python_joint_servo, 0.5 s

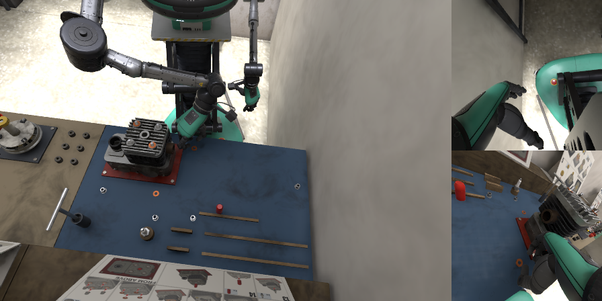R joints 82 9 -108 96 52 -102 149, 419 2 807, 4 3 -100, 58 -81 0, 13, tips 17 27 106, 17 66 107, 6 44 74, -10 40 66, -21 39 59. L joints -49 5 0 124 1 -75 34, 73 212 636, -60 -27 -76, -63 -43 65, 96, tips 15 12 123, 21 -106 124, 4 -106 125, -13 -107 122, -28 -104 102. Torso joints 269. Base. Camera 839 46 1522, -48 8 -87, 5 100 6
right.servo_j([1.433, 0.153, -1.885, 1.675, 0.909, -1.780, 2.592])
right.gripper.move(0.013)
right.move_thumb(0.017, 0.027, 0.106)
right.move_index(0.017, 0.066, 0.107)
right.move_middle(0.006, 0.044, 0.074)
right.move_ring(-0.010, 0.040, 0.066)
right.move_little(-0.021, 0.039, 0.059)
left.servo_j([-0.849, 0.085, 0.000, 2.163, 0.009, -1.314, 0.596])
left.gripper.move(0.096)
left.move_thumb(0.015, 0.012, 0.123)
left.move_index(0.021, -0.106, 0.124)
left.move_middle(0.004, -0.106, 0.125)
left.move_ring(-0.013, -0.107, 0.122)
left.move_little(-0.028, -0.104, 0.102)
torso.move(0.269)
base.move(0.000, 0.000, 0.000)

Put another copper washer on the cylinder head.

right.servo_j([1.412, 0.144, -1.898, 1.647, 0.888, -1.758, 2.590])
right.move_ring(-0.010, 0.041, 0.065)
base.move(0.000, 0.000, -0.001)
